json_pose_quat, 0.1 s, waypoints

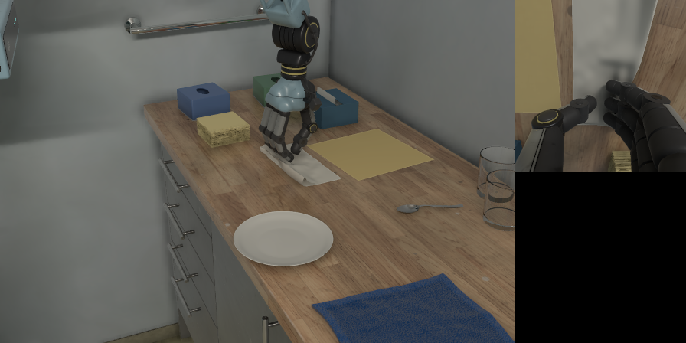R 743 79 25, -5 0 -100, -98 -20 5, 11, tips 0 -18 175, 30 17 178, 0 17 178, -30 17 178. Camera 293 -1194 638, 25 86 -45, 96 -29 -2
{"arm": {"position": [0.743, 0.079, 0.025], "rotation": [0.019, 0.775, -0.632, -0.020], "gripper": 0.011, "thumb": [0.000, -0.018, 0.175], "index": [0.030, 0.017, 0.178], "middle": [0.000, 0.017, 0.178], "ring": [-0.030, 0.017, 0.178]}}

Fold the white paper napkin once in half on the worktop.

{"arm": {"position": [0.742, 0.079, 0.023], "rotation": [0.021, 0.775, -0.632, -0.020], "gripper": 0.018, "thumb": [0.000, -0.024, 0.176], "index": [0.030, 0.020, 0.178], "middle": [0.000, 0.020, 0.178], "ring": [-0.030, 0.020, 0.178]}}
